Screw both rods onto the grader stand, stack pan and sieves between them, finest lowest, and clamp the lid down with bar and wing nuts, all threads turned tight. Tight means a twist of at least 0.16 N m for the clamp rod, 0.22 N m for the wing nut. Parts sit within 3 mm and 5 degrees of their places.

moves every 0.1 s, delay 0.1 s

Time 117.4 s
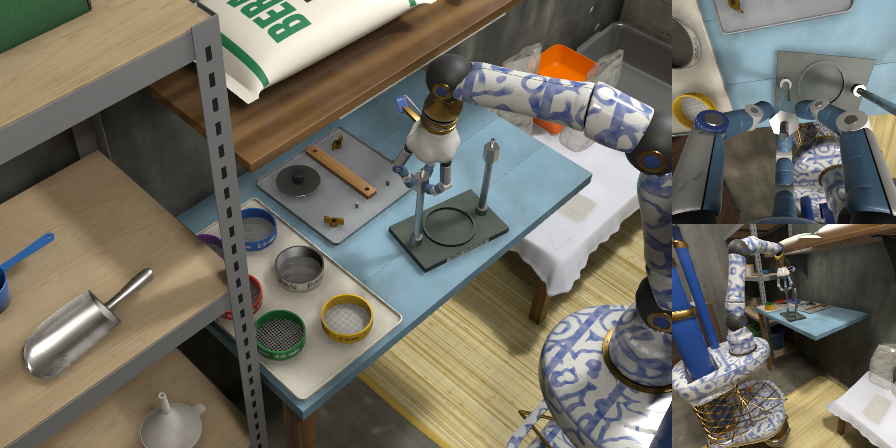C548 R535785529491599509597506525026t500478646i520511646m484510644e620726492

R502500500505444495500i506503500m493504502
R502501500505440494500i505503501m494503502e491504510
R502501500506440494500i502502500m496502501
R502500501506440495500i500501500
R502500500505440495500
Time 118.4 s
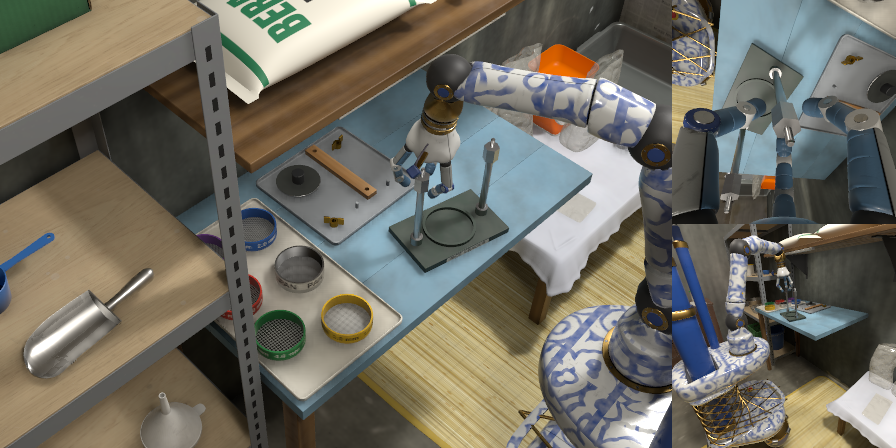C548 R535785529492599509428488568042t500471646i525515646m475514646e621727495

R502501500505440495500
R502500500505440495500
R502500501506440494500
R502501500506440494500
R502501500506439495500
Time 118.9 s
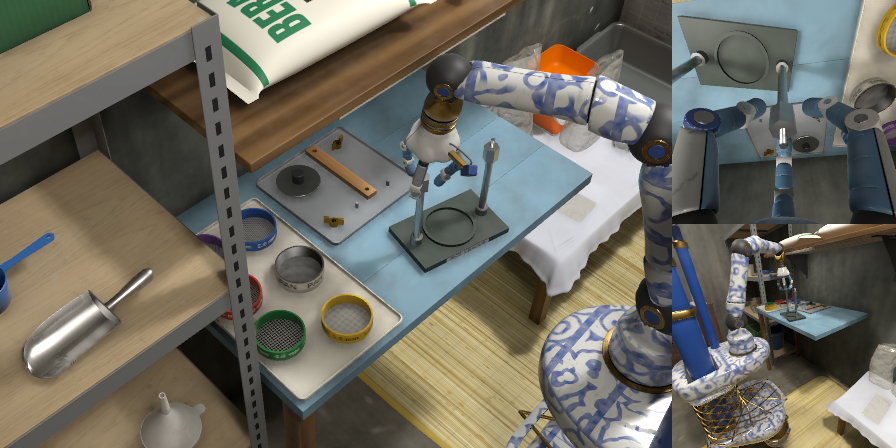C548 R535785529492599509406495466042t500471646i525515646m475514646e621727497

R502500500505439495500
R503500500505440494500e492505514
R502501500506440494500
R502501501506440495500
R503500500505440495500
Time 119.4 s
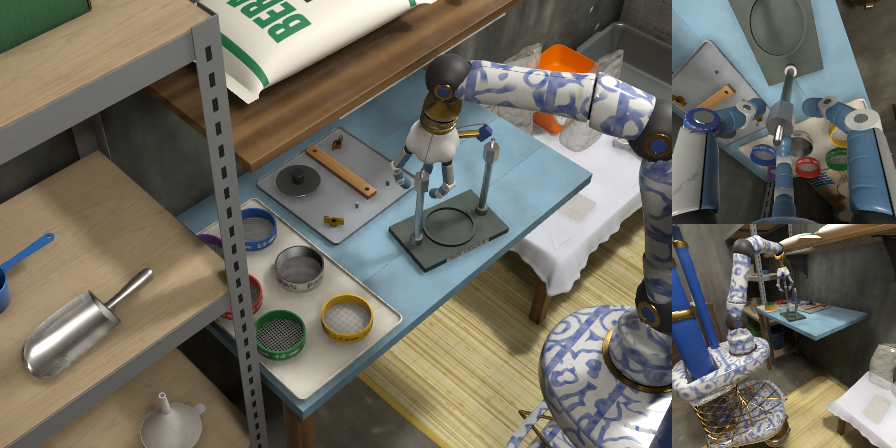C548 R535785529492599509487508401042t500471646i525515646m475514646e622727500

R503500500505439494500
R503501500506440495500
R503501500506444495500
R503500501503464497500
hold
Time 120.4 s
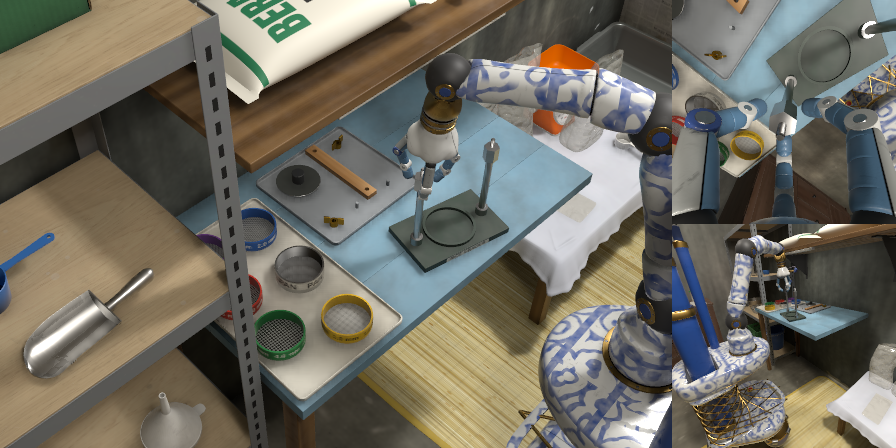C548 R535785529492599509582512444034t500476646i522513646m478513646e623728503

R503501500500506501500t500511500i490494500m510494500
R503500500499514502500t500502499i498499499m502499499
R503501500497525503500t500507495i491494494m507495495
R503502500496539504500t500513492i484490489m514492490
R503500500495551505500t500514493i483490490m515491491
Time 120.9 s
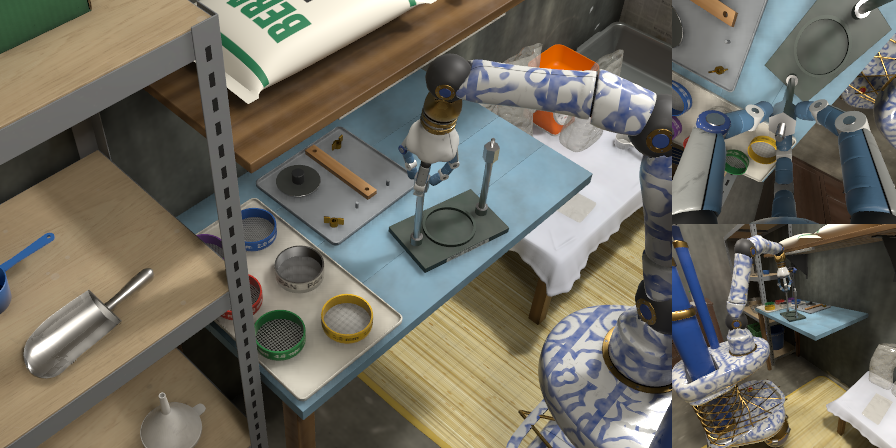C548 R535786529491599509556512418023t500479646i517510646m484509645e623727501

R502500500495556505500i485491492m514493492
R502500499494557505500i486490492
R503499499494558506500
R503500499495558506500i487489492
R503500499495557506500
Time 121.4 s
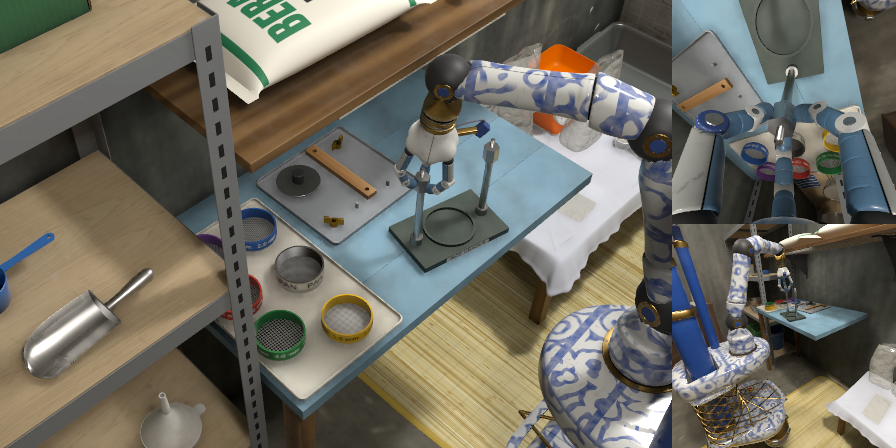C548 R535786529492599509457505410022t500480646i516510645m484509645e622727498

R503500500494558506500
R503500499494558506500
R503500499494557506500i488490493m515491491
R502500499494558506500
R502500499494558506500
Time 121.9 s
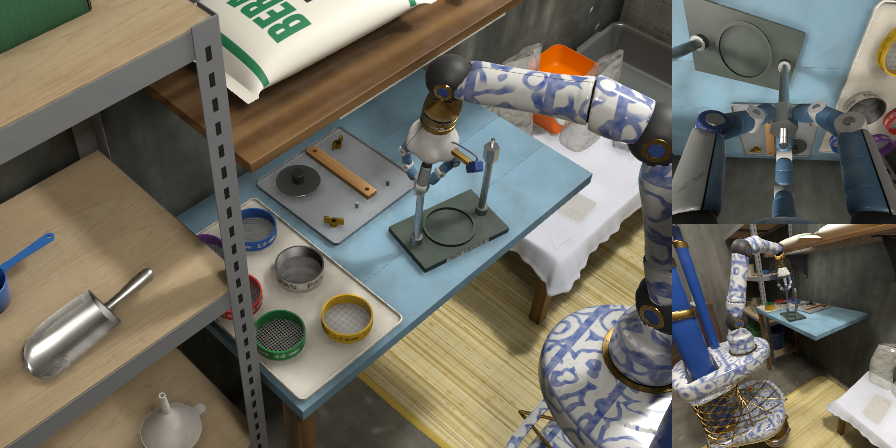C548 R535786529492599509401492492021t500482645i515509645m483510646e621727496

R502500499495557506500m516489490
R502500499495557506500
R502500499495557506500
R502500499495558506500
R502501499495558506500
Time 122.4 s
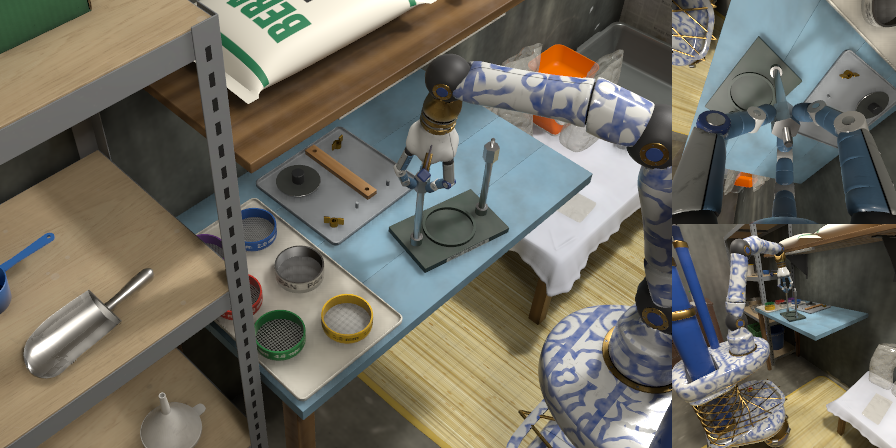C548 R535785529492599509445488583021t500483644i516509645m484511646e620726494

R502501500495557506500t500509496i486492492
R503500500495557506500
R503500499494557506500
R503501499494558506500i485493491m514488491
R502501499495558506500
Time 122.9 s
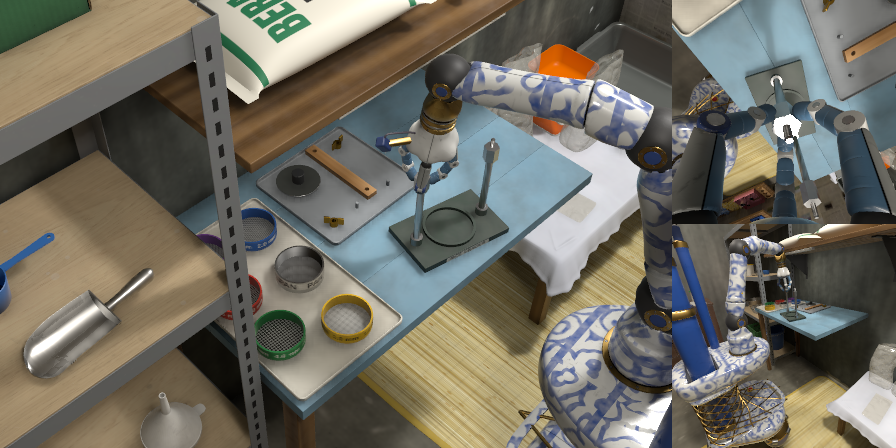C548 R535786529492599508535495593021t500482645i517508646m485511644e620726493

R502500499495558506500
R502500499495557506500i483494491m512488493
R502500499495557505500
R502500499495554505500
R502501499497534504500
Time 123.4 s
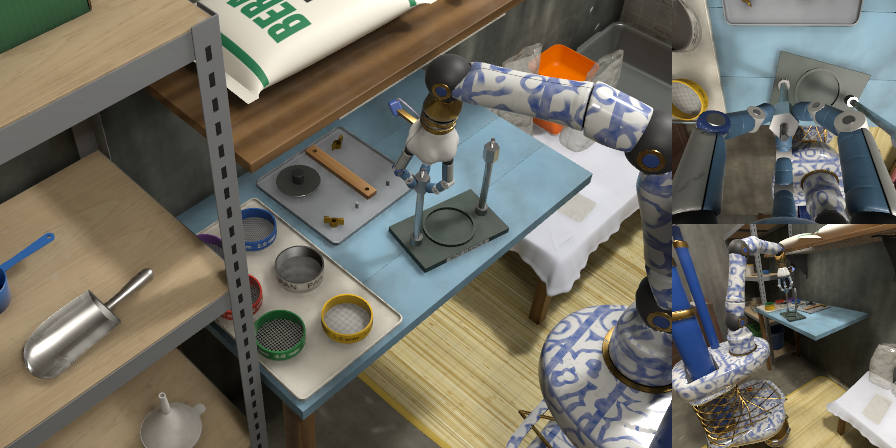C548 R535786529492599509599508507020t500481645i516508645m485508644e619726492

R502501499499513502500
R502500499t500511495i484495492m513492493
R502500499500500500500
hold
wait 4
R502500499500498500500t500510496i487495494m511494495
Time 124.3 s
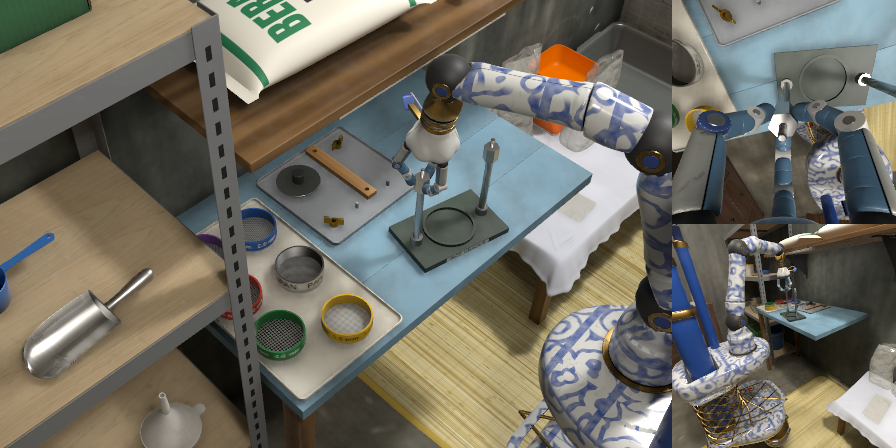C548 R535786529492599509599509495020t500481645i516509645m485508644e619726491

R502500499500496500500t500504498i494498498m505497498
R502501499501492500500t500499500i501500500m499500500
R502501499502486499500i501500500m499501500
R502501499503474498500t500498500i501501500m498501500
R502501500503462496500t500498500i501501499m498502500
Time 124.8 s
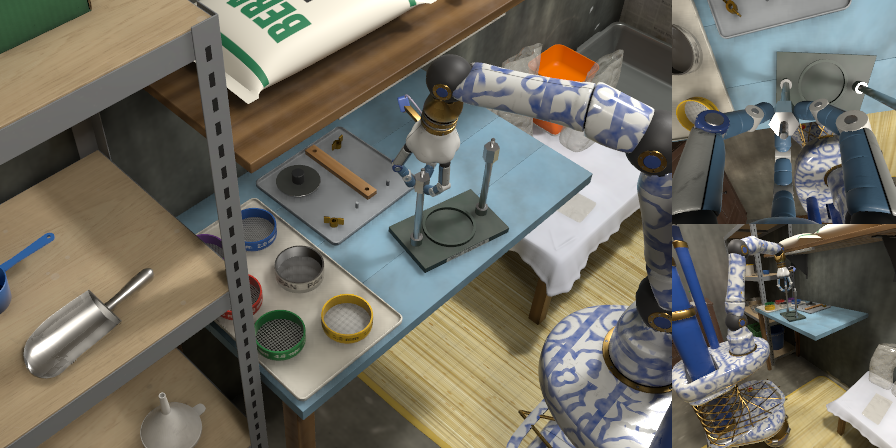C548 R535786529491599509598507517024t500479646i519510646m483508644e619726491

R502500500504451495500t500495500i503501499m496503500
R502501501505444495500t500494500i506502500m494504501
R502501500506440495500i506503501m494504502
R502501500506440495500t500497501i505503501
R502500500505440494500t500498501i502502501m497502501
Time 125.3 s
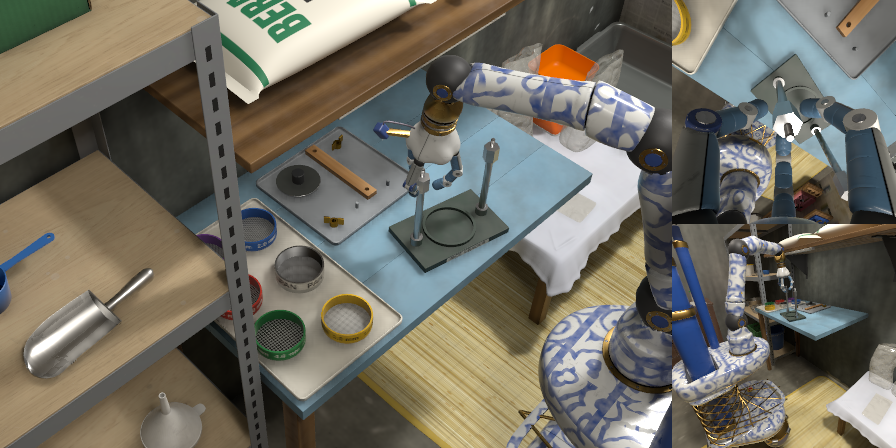C548 R535786529491599509549496587038t500473646i524513646m477513646e620726492

R502500501505439494500
R502501501505439494500i499500500
R502501500506440495500
R502501500505440495500
R502500500505440494500
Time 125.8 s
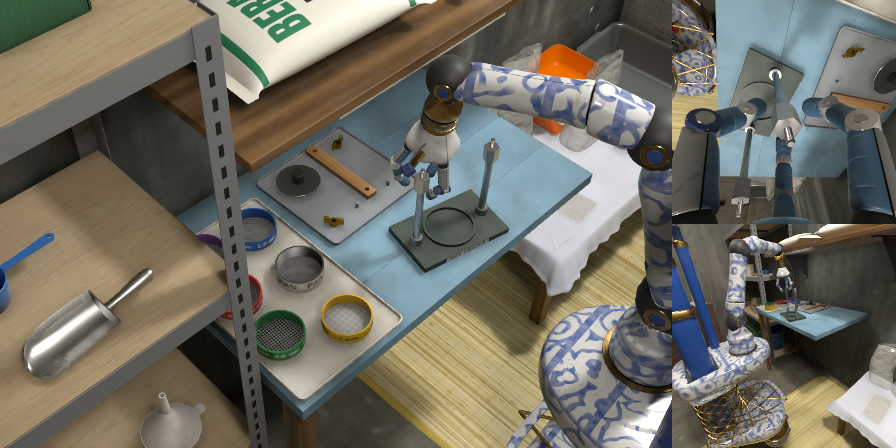C548 R535786529491599509436487576041t500471647i525515646m475514646e620726494

R502501501506440494500
R502501500506439495500
R502500500505439495500
R502500501505440494500
R502501500506440494500
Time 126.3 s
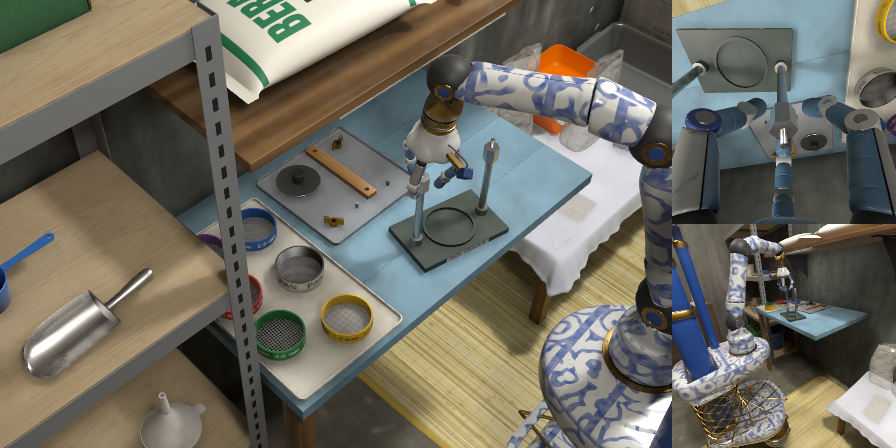C548 R535785529491599509403494477041t500471647i525515646m475514646e621726495

R502501500506439494500
R502500500506440495500
R502500501505440495500
R503500500506439494500
R502501500506440494500
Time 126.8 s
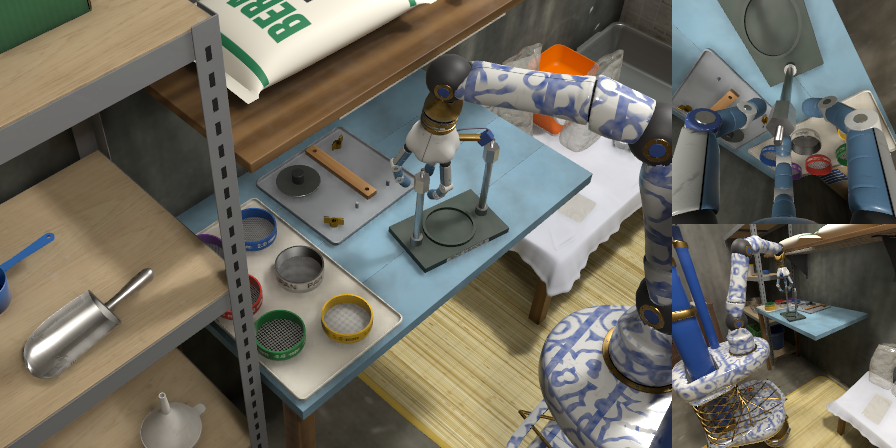C548 R535785529492599509477507403041t500471647i525515646m475514646e621727497

R502501500506440495500e493505513
R502501501505440495500
R503500501505440495500
R502500500505444495500
R503500500504464497500
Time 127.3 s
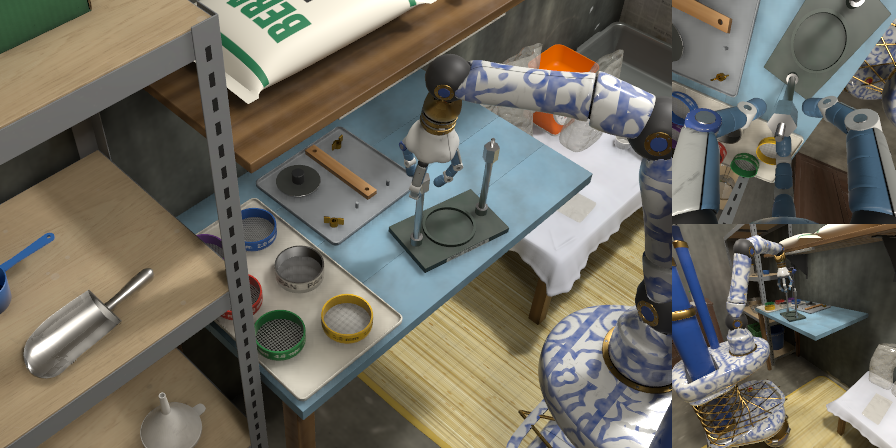C548 R535785529492599509575512435041t500471647i525515646m475514646e622727501

R503501500502485499500
hold
hold
R502501500499501500500t500503500i498499500m502500500
R502501500499502500500t500509500i493496500m507497500
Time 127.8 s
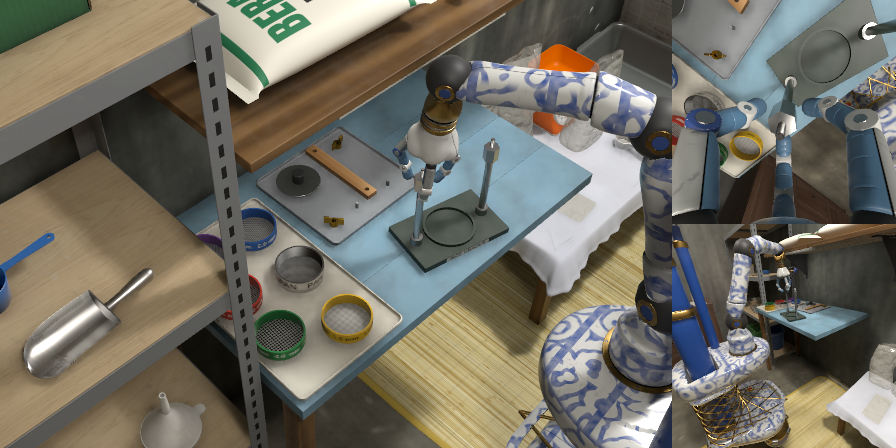C548 R535786529492599509583512445041t500472647i525515646m475514646e623727501

R502500500500503500500t500512500i490494501m510495501
R503500500500505501500t500512500i490494500m510494500
R503500500499514502500t500502499i498498499m502498499
R503501500497525503500t500506496i494496495m504497496
R503501500496540504500t500512493i487493492m510494493
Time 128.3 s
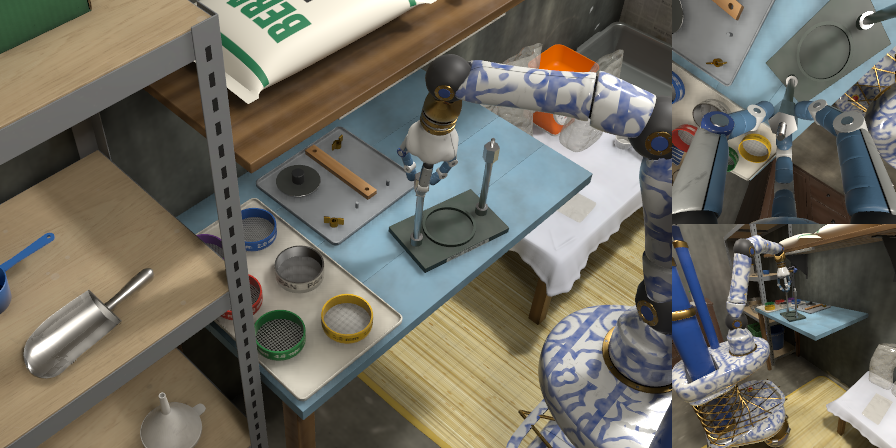C548 R535786529491599509569513429023t500480647i518510646m484509646e622727500

R503501500495551505500t500515492i483492490m515492491
R503500499495556505500i484493492m513492492
R503500499494557505500t500515493i484492492m514491492
R503500499494558505500
R503500499494558506500
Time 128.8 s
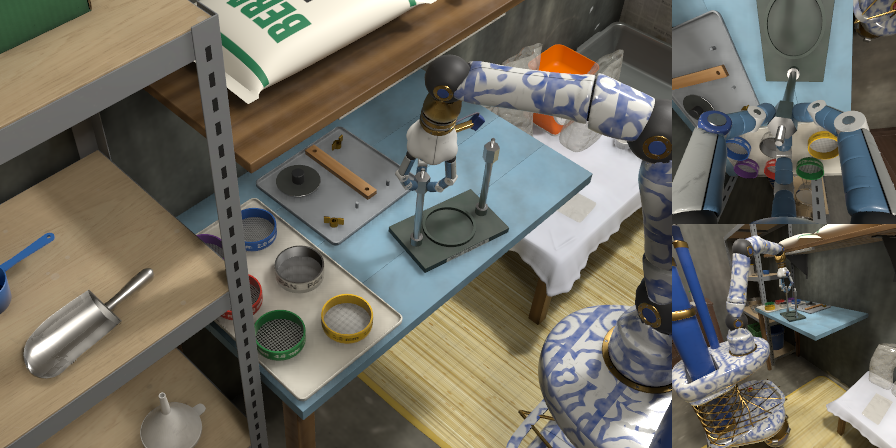C548 R535786529492599509477507403020t500482646i516509645m485509645e621727498

R503500499495557506500i485493492m515491491
R503500499495557506500
R502500498494558506500
R502500498494558506500t500513494m516490490
R502500498494558506500
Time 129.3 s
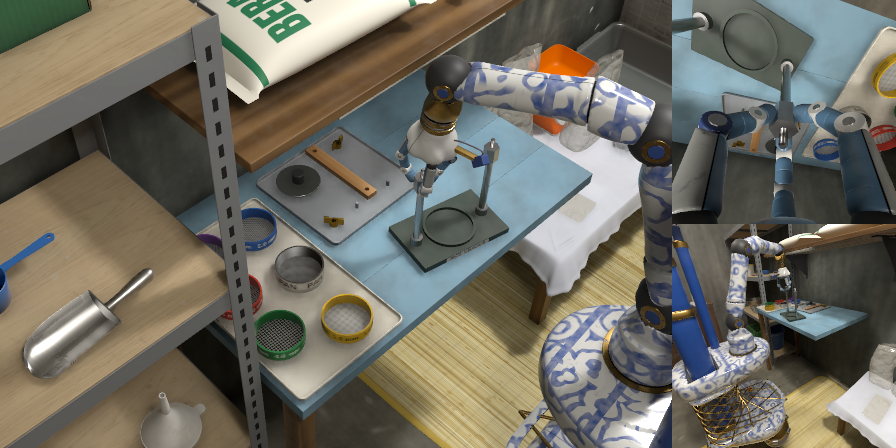C548 R535786529492599509408496462020t500483645i515510645m484509646e621727496

R502500498494557506500
R502500499494557506500t500512495i486491492m517489489
R502500499495557506500
R501500499495557506500
R501500499495557506500i484490491m517488489
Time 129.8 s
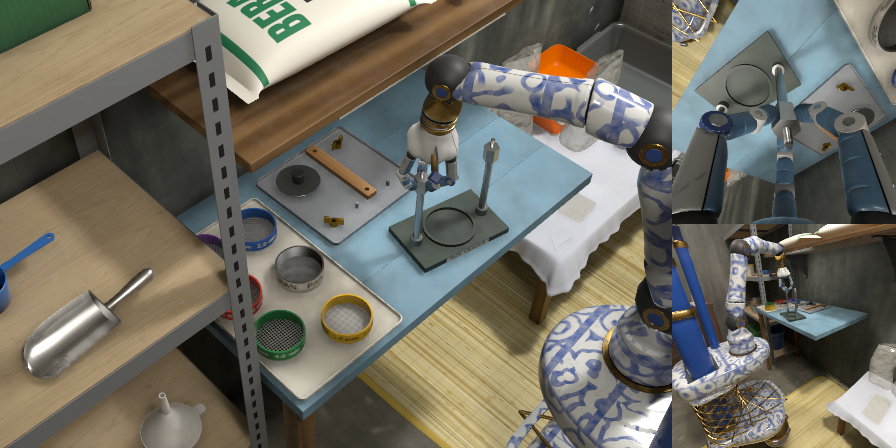C548 R536786529492599509428488569020t500484645i516511646m485510645e620727494

R501500499495558507500
R501500499495558507500
R502500499495557506500
R502500500495557506500t500510496i482490490
R502500500495557506500
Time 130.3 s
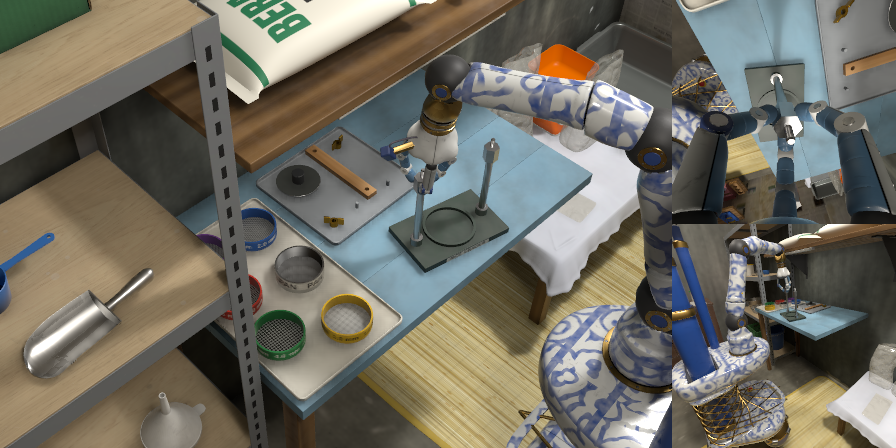C548 R535786529492599508525494597020t500484645i517511647m486511645e619726493

R502500500495557506500
R502500500495557506500i481491489m514488491
R502500500495558506500
R502500500495558505500
R502500500496554505500
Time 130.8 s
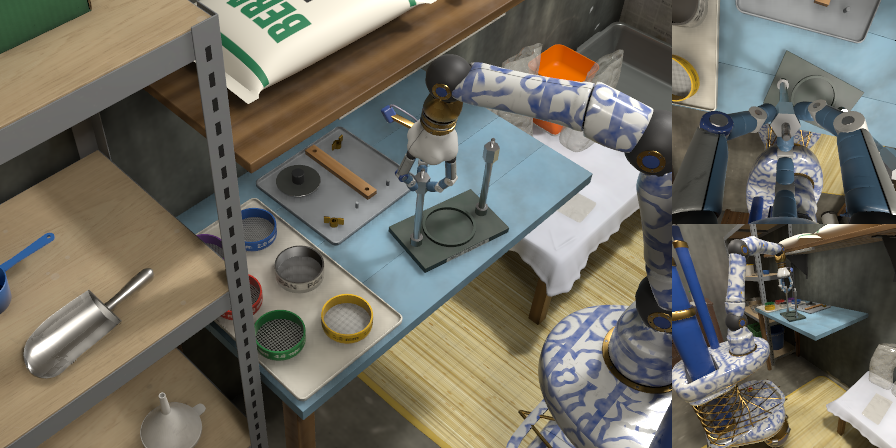C548 R535786529492599508596506527020t500482646i517509646m486509644e619726491

R502500500498535503500
R502500500499513502500t500513494i481493490m513489492
hold
R503500500500500500500t500509496i486497493m507492495
hold
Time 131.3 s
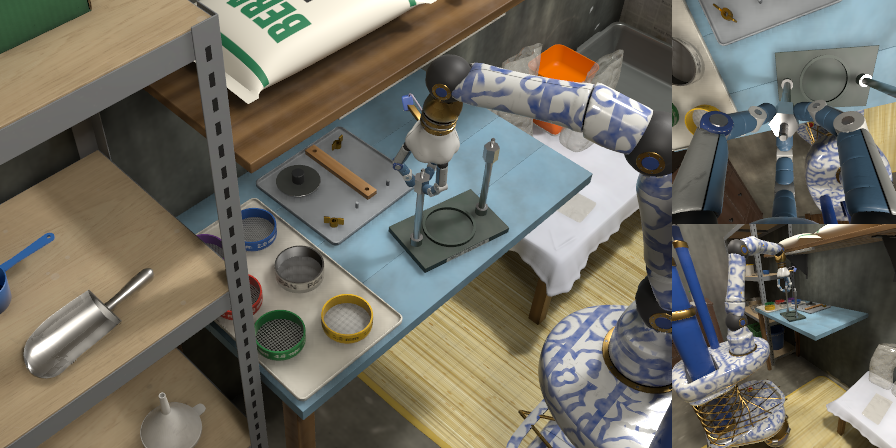C548 R535786529491599509600509496020t500482646i517509646m486509644e619726491

Rm508492495
Rt500508497i489496495m508494496
R502500499500499500500t500503499i497498499m503498499
R502500499501497500500t500499500i501500500m500501500
R502501499501493500500i501500500m499501500
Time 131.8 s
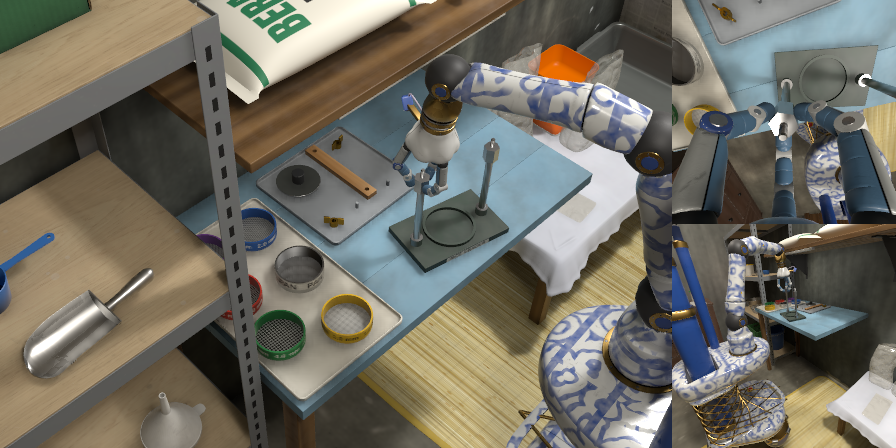C548 R535786529492599509600509497022t500480647i517510646m485509644e619726491

R502501500501486499500t500498500i502501500m499501500
R502501500502474498500t500498499m498501500
R502501500504463497500t500494499i505502499m495503500
R502500500505452496500t500492499i507504499m492505501
R502500501505444495500t500494500i508503500m493504502
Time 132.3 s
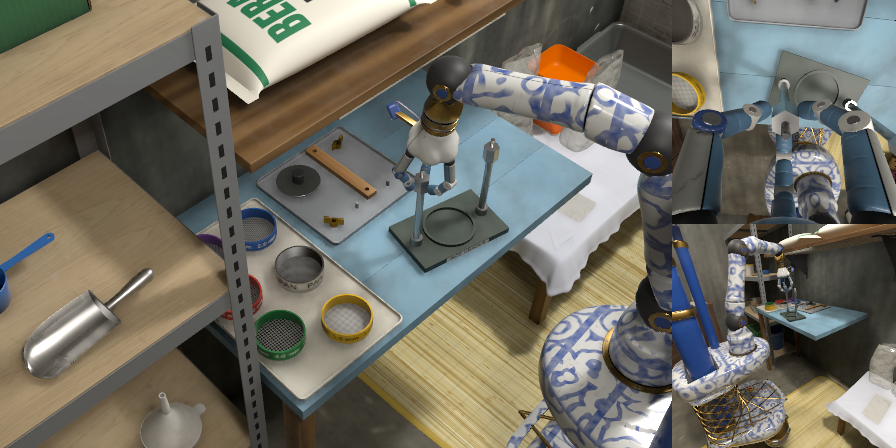C548 R535786529491599509591504540031t500475646i521513646m481511644e619726491

R502501501505441494500i504502501
R502501500506440494500i501500501
R502501500506440495500
R502500500505440495500
R502500501505440494500i499500500
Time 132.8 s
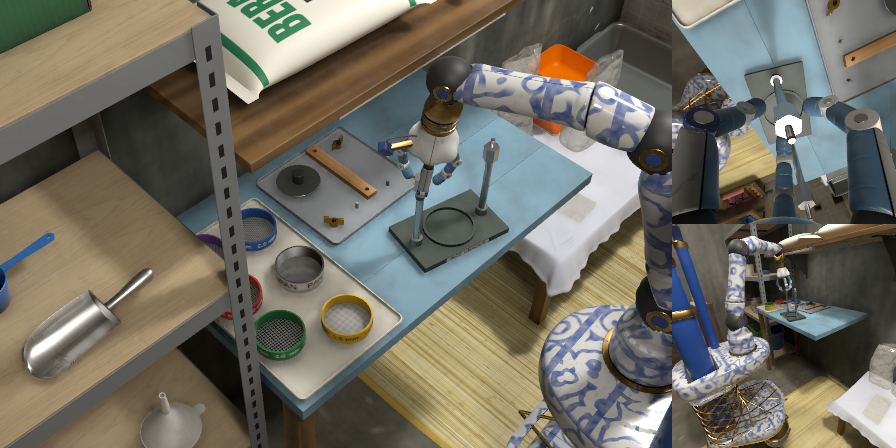C548 R535786529491599509497491600042t500471646i526515647m476514646e620726492

R502501501506440494500
R502501500506440494500e492504510
R502500500505440494500
R502500501505440494500
R502501500505440495500
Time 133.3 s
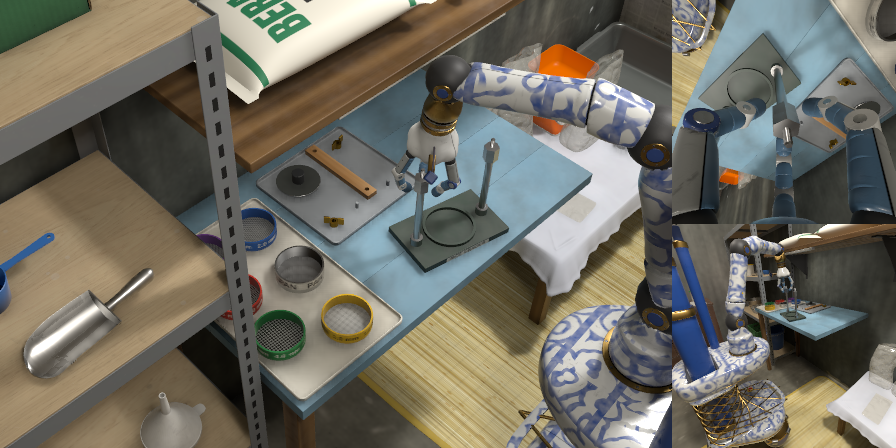C548 R535786529492599509410489541041t500471646i525515647m476514646e620726495

R502501500505440495500
R502501500505440494500
R502501500506440494500
R502500500506439495500
R502500500506440495500
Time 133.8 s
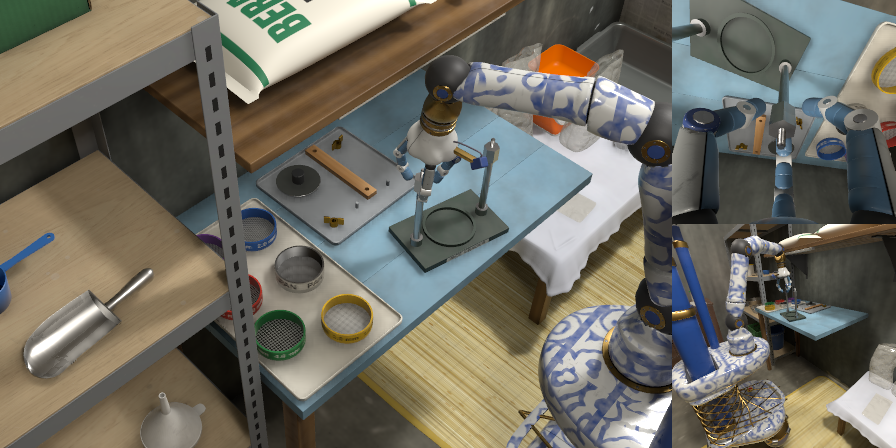C548 R535786529491599509422499438041t500471646i525515647m476514646e621727496

R502501500506440494500
R502501500506440494500
R503500500505439494500
R503500501505439495500
R502501501505440495500
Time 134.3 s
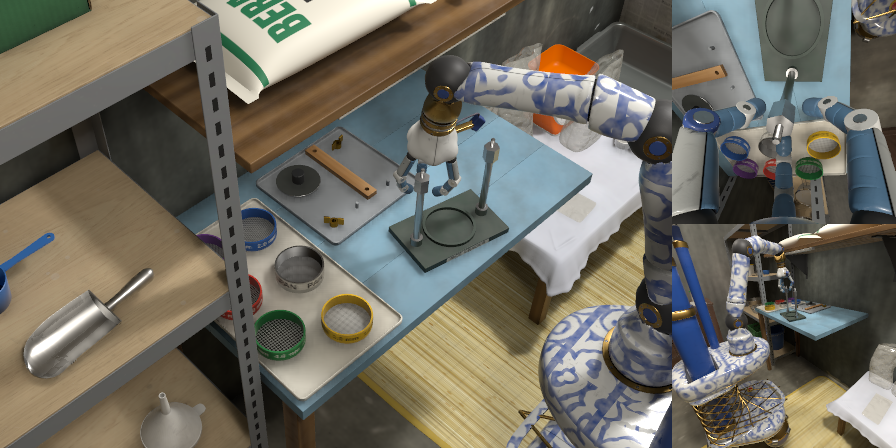C548 R535786529492599509520510403041t500471646i525515647m476514646e622727498

R502501500506440495500
R502501500506444495500
R503500501503465497500
R503500501501487499500
hold
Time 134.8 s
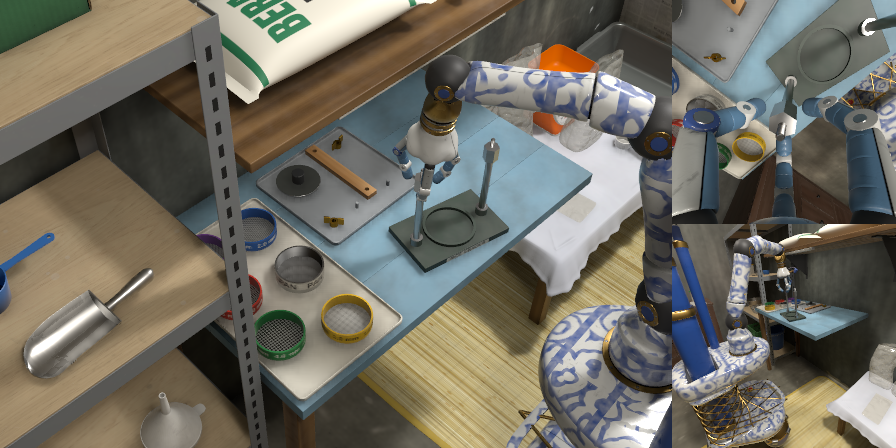C548 R535786529492599509582512444041t500471646i525515647m476514646e622727500

hold
Rt500502500i498498500m502499500
Rt500508500i493495500m507496500
R502501500500502500500t500511500i490494500m510494500
R502501500499506501500t500511500i489494500m510494500
R503501500498515502500t500502500i498499499m501500499
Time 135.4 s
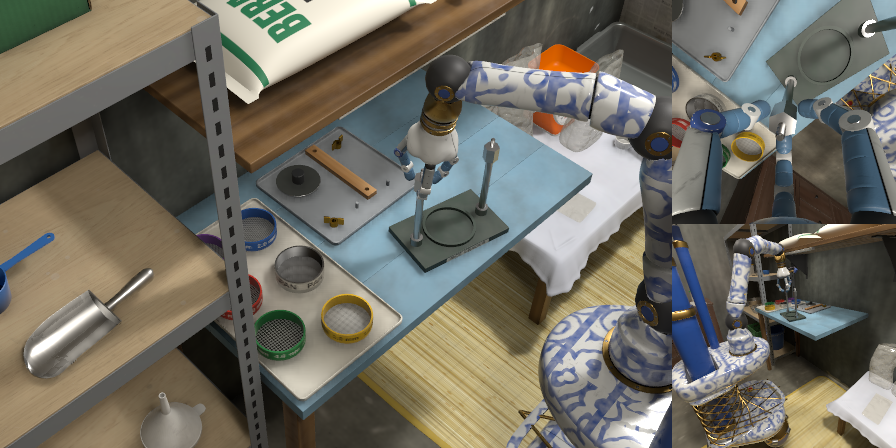C548 R535786529492599509581512443029t500478646i520511647m481511647e622727500

R503501500497525503500t500504497i492495495m506497496
R503501500496539503500t500511493i485492490m513492491
R503501500495551504500t500514492i481490489m516490490
R502500500495556505500i483491491m515491492
R502500499495557506500t500513494m515492492
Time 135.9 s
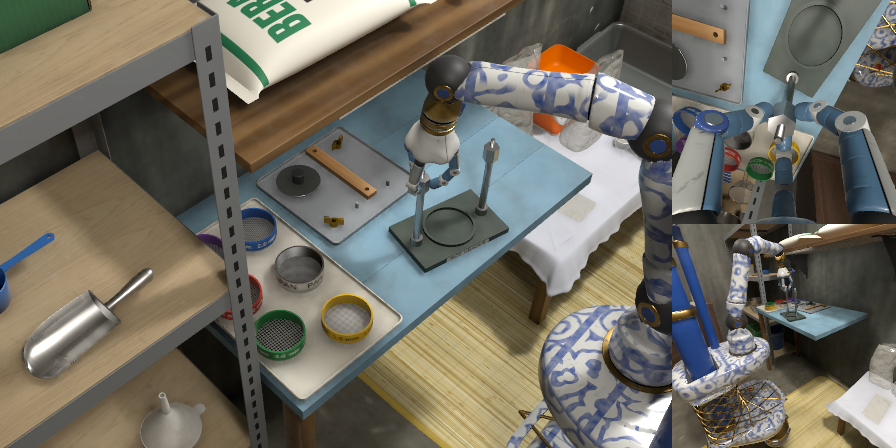C548 R535786529492599509528511404022t500480645i516510645m484508645e622727498

R502500499495557506500i486490492
R503500499495557505500i486489492
R503500500494558505500
R503500500494558506500
R502500499495557506500
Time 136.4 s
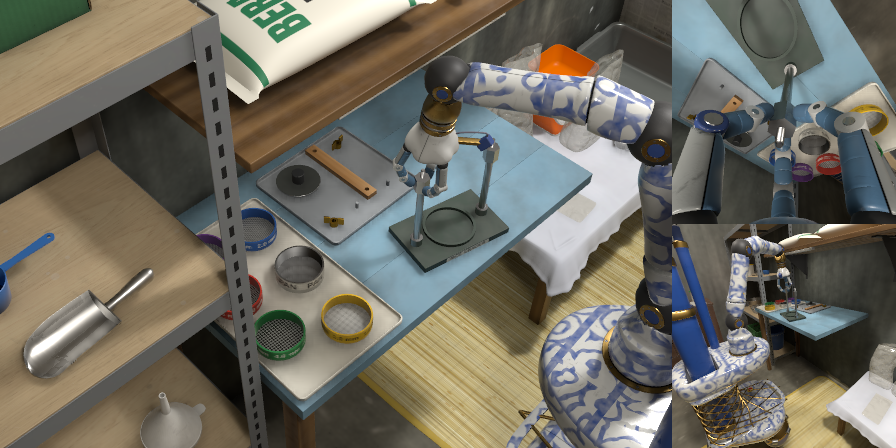C548 R535786529492599509430501428022t500481645i515510645m483509646e621727496

R502500499495557506500t500511495i487489492m517492490
R502500499494558506500
R503500499494558506500
R502500499495557506500
R502500499495557506500t500509496m518490489
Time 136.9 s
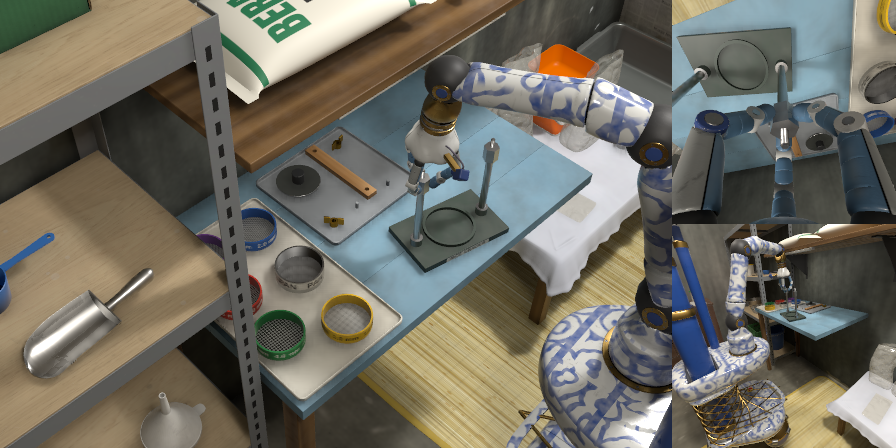C548 R535786529492599509403490524021t500482644i516509645m483510646e620726495

R502500499495558506500
R502500499495558506500
R502500499495557506500
R502500499495557506500
R502500499495557506500t500508497i484492491m516489490
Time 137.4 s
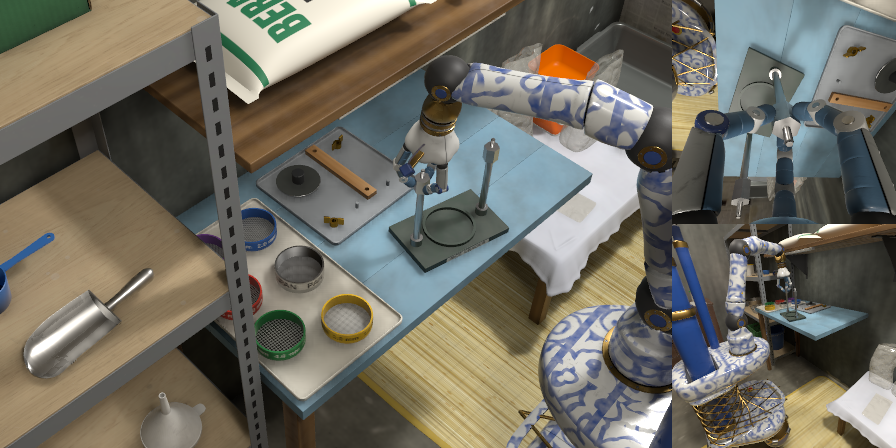C548 R535786529492599509474489596021t500482644i517508646m484511645e619726493

R502500499495557506500
R502500499495557506500
R502500499495558506500
R502500499495558506500i483493490m514489491
R502500499495558506500
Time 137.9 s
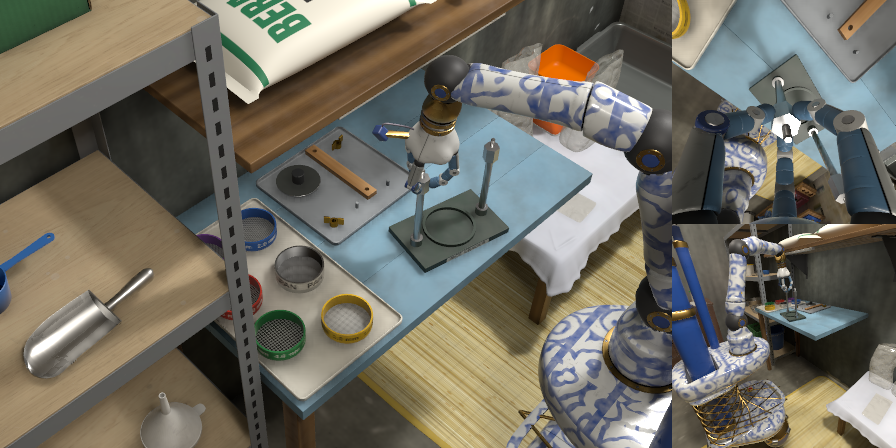C548 R535786529492599509571499570021t500481645i518508646m485510644e619726492

R502500499495557506500
R502500499495553506500
R502500499497534504500t500510496i481495491m512490493
hold
R502500500500503500500t500511495i479498490m509488493
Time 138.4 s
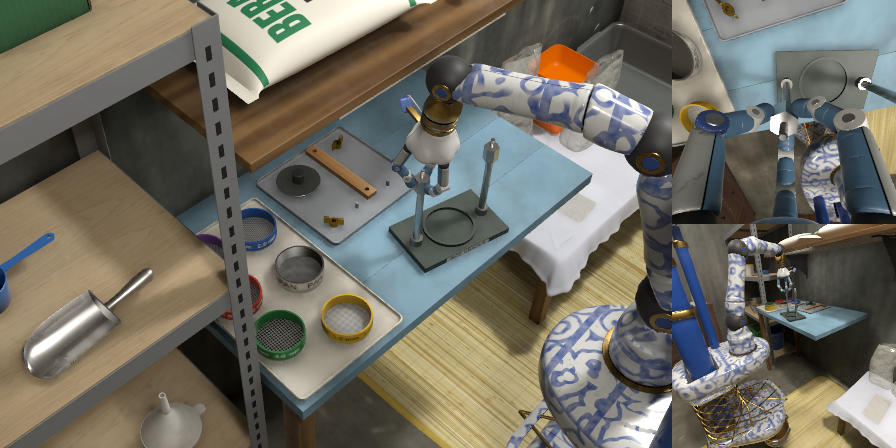C548 R535786529491599509600509496021t500480645i519505646m487510644e619726491

hold
R502501500500500500500i478499490m509487494
hold
hold
Ri478500490m509486493
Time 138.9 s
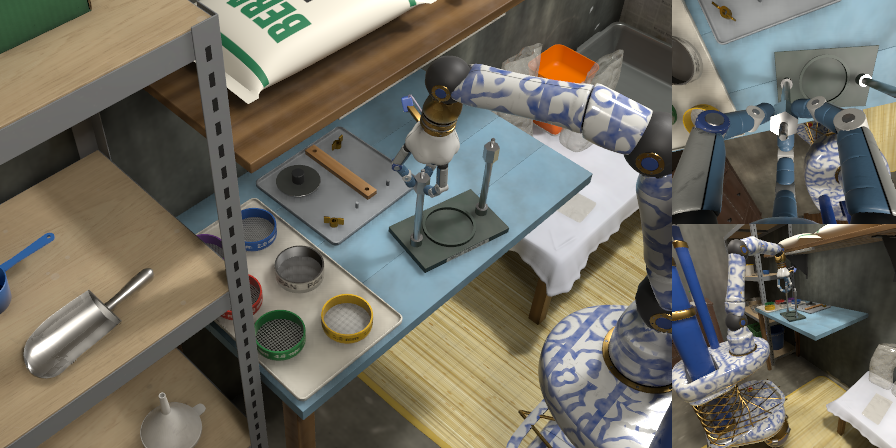C548 R535786529492599509600509496021t500481645i519506646m487510644e619726491

hold
Rt500507497i486500495m506493496
Rt500501499i498500499m501499499
Rt500499500i501500500m500501500
Rt500498500i501501500m499501500
R502500500500500501500t500498500i501501500m498501500
Rt500498500i501502500m497501500
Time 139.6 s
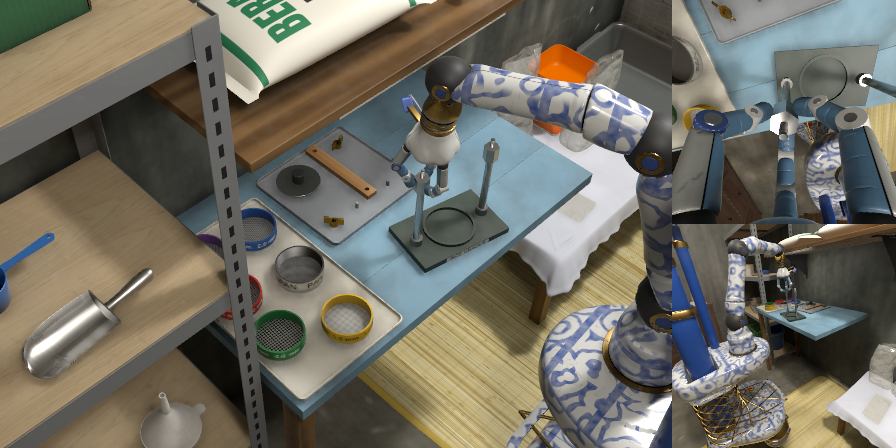C548 R535786529492599509600509496025t500479645i521506646m486511644e619726491

Rt500492500i506506500m491503501
Rt500487501i511510500m486506502
Rt500482501i514512501m482509502
Rt500481501i515512501m481510502
Rt500481500i515511500m481510500
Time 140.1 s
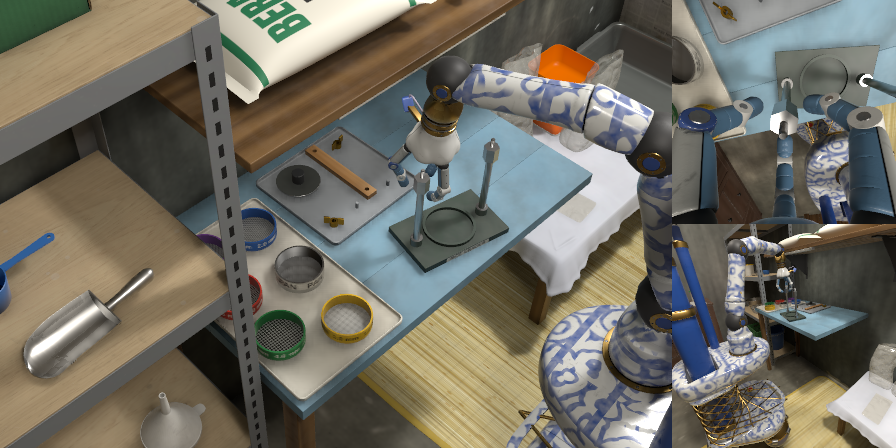C548 R535786529491599509600509496058t500462647i533517647m470518646e619726491

Rt500482500i516510500m482509500
Rt500485500i514509500m485508500
hold
hold
hold
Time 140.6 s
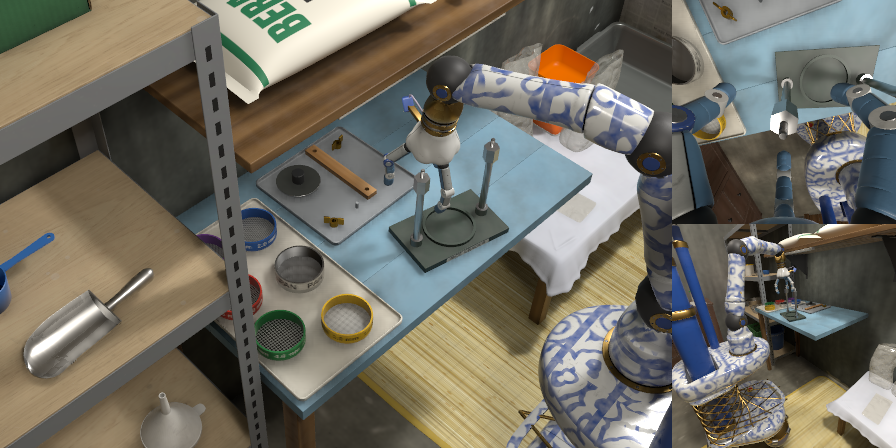C548 R535786529491599509600509496106t500439647i553531647m447530647e619726491

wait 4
R502501500
hold
R502501499
R503501497
R505500494
R507500492
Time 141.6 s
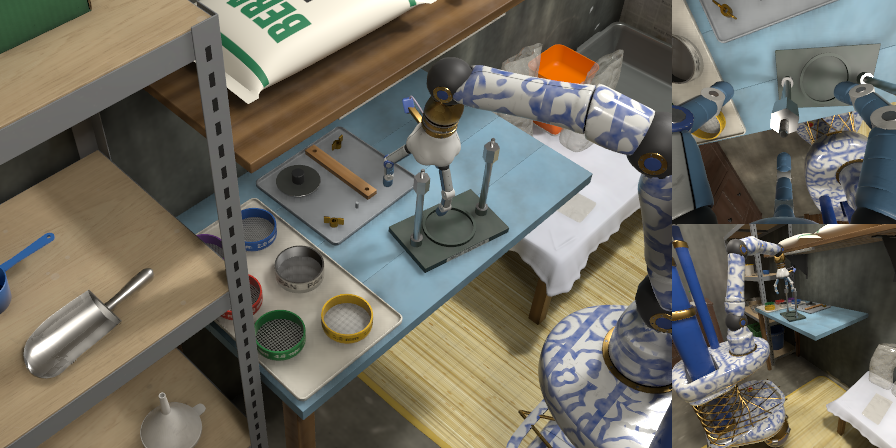C548 R536786527491599509599509496107t500438647i553531647m447531647e620726490

R508501490
R508501489
R508500488
R507500489
R508501489
